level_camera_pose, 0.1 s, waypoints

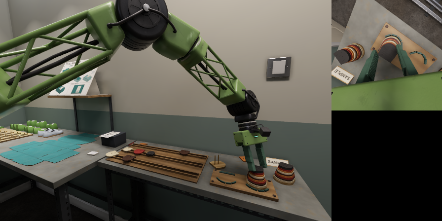R 326 287 498, 13 94 -32, -93 0 -37, 47. Base. Camera 357, 0 14 99, 100 2 0
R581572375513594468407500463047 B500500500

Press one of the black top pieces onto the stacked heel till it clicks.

R581571375512594468407500464035 B501500500
